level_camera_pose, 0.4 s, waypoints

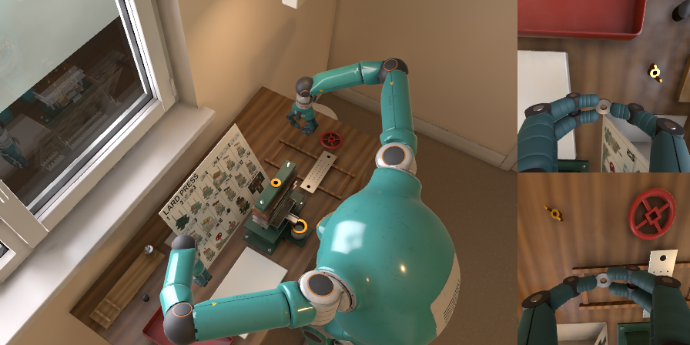R 150 1413 1122, 0 100 -1, 84 -1 -54, 13, tips 0 -17 129, 12 12 130, -12 14 131. L -227 1444 534, 0 100 -1, -84 1 55, 13, tips 0 16 129, 12 -14 131, -12 -14 131. Base. Camera 1511, -1 84 55, 100 1 0
R537853530500600499584499446013t500500500i500500500m500500500 L443861384500600499416501555013t500500500i500500500m500500500 B500500500

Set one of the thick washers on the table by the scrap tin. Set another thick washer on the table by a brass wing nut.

R540870543500600499585499447000t500504498i500496498m500494497 L440872381500600500416500555000t500494497i500505498m500505498
